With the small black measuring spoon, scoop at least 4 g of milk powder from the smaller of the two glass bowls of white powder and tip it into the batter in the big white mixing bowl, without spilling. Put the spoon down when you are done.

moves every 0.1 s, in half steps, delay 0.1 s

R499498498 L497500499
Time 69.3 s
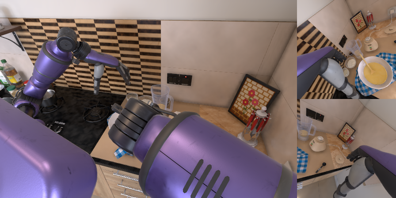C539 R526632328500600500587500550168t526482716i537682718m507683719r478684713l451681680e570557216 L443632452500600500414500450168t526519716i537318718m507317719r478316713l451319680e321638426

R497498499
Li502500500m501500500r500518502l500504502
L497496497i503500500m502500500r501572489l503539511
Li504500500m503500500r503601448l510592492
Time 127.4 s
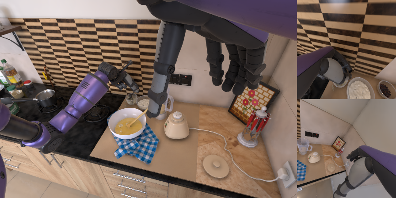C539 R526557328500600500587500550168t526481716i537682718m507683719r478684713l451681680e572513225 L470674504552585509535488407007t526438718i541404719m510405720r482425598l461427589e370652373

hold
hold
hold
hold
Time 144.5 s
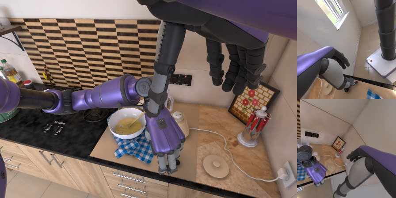C539 R526557328500600500587500550168t526481716i537682718m507683719r478684713l451681680e573513225 L509667352500600500460500592062t526462718i541374720m511374720r483430616l462432604e387627408

done
